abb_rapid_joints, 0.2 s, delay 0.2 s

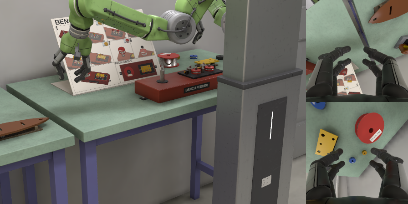R joints 10 1 29 91 134 131 93, 545 -270 127, 28 -3 -96, 83 51 23, 67, tips 19 -41 147, 18 41 147, -18 42 147, -18 -42 147. L joints 78 -47 74 87 155 132 -56, 243 480 151, 41 4 -91, 42 88 22, 30, tips 18 23 146, 18 -23 146, -18 -23 147, -18 23 147. Torso joints 804. Base. Camera -1075 1152 569, 75 -57 -33, -60 -80 0
T_ROB_R: MoveAbsJ [9.6,0.5,29.3,90.7,133.8,130.8,92.6], vmax, fine, tool0;
T_ROB_R: g_MoveTo 66.9;
T_ROB_R: Set_thumb [18.7,-41.5,146.7];
T_ROB_R: Set_index [18.4,41.5,146.7];
T_ROB_R: Set_middle [-18.4,41.7,146.8];
T_ROB_R: Set_ring [-18.4,-41.6,146.7];
T_ROB_L: MoveAbsJ [77.8,-46.7,73.5,86.9,155.2,132.5,-56.1], vmax, fine, tool0;
T_ROB_L: g_MoveTo 30.1;
T_ROB_L: Set_thumb [18.5,22.9,146.1];
T_ROB_L: Set_index [18.4,-23.3,146.2];
T_ROB_L: Set_middle [-18.4,-23.0,146.7];
T_ROB_L: Set_ring [-18.4,23.0,146.8];
Set_torso [804.2];
Set_base [0.0,0.0,0.0];

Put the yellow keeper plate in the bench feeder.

T_ROB_R: MoveAbsJ [13.6,-0.8,29.8,88.2,128.4,138.8,97.5], vmax, fine, tool0;
T_ROB_R: g_MoveTo 67.3;
T_ROB_R: Set_thumb [18.7,-41.7,146.7];
T_ROB_R: Set_index [18.4,41.8,146.7];
T_ROB_R: Set_middle [-18.4,42.0,146.8];
T_ROB_R: Set_ring [-18.4,-42.0,146.7];
T_ROB_L: MoveAbsJ [77.7,-46.7,73.5,86.9,155.2,132.4,-56.0], vmax, fine, tool0;
T_ROB_L: g_MoveTo 30.0;
T_ROB_L: Set_index [18.4,-22.6,146.2];
T_ROB_L: Set_middle [-18.4,-22.3,146.2];
T_ROB_L: Set_ring [-18.4,23.1,146.9];
Set_base [0.1,0.1,0.0];
